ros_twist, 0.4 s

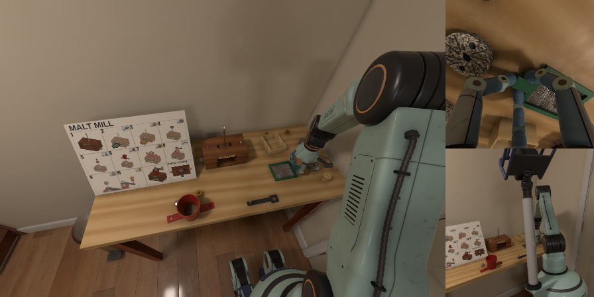R 395 -226 813, 0 1 -100, -1 100 1, 19, tips 0 -15 144, 17 7 145, -17 7 145. Base. Camera 51 196 1458, 62 -12 -77, -19 -98 0

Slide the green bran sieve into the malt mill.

twist: {linear: {x: -0.104, y: 0.110, z: 0.072}, angular: {x: 0.00, y: -0.03, z: -0.44}}
gripper: {position: 0.004}
thumb: {thumb_x: 0.000, thumb_y: 0.000, thumb_z: 0.000}
index: {index_x: 0.000, index_y: 0.000, index_z: 0.000}
middle: {middle_x: 0.000, middle_y: 0.000, middle_z: 0.000}
cmd_vel: {linear: {x: 0.000, y: 0.000}, angular: {z: 0.000}}
